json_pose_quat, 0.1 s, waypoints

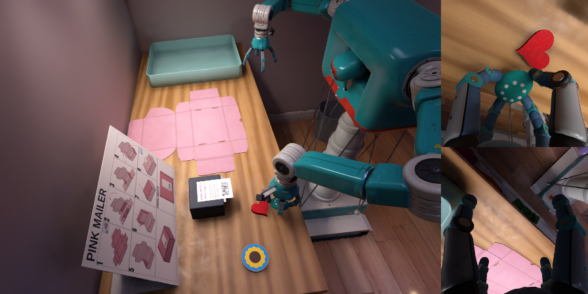R 355 -329 150, 0 0 -100, 0 100 0, 126, tips 0 -73 123, 72 0 123, 0 72 123, -72 0 123. L 415 356 56, -1 1 -100, 94 -34 -1, 51, tips 0 35 123, 31 0 123, 0 -29 123, -21 0 122. Base. Camera 605 751 795, -2 -66 -75, -99 9 -6
{"right": {"position": [0.355, -0.329, 0.150], "rotation": [0.001, 0.000, -1.000, 0.001], "gripper": 0.126, "thumb": [0.000, -0.073, 0.123], "index": [0.072, 0.000, 0.123], "middle": [0.000, 0.072, 0.123], "ring": [-0.072, 0.000, 0.123]}, "left": {"position": [0.415, 0.356, 0.056], "rotation": [0.005, -0.817, -0.577, 0.001], "gripper": 0.051, "thumb": [0.000, 0.035, 0.123], "index": [0.031, 0.000, 0.123], "middle": [0.000, -0.029, 0.123], "ring": [-0.021, 0.000, 0.122]}, "base": [0.000, 0.000, 0.000]}

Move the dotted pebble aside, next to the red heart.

{"right": {"rotation": [0.000, 0.000, -1.000, 0.001]}, "left": {"position": [0.396, 0.405, 0.027], "rotation": [0.006, -0.812, -0.584, 0.002], "gripper": 0.037, "thumb": [0.000, 0.021, 0.119], "index": [0.011, 0.001, 0.116], "middle": [-0.002, -0.010, 0.116], "ring": [-0.010, 0.001, 0.118]}, "base": [-0.001, 0.000, 0.000]}
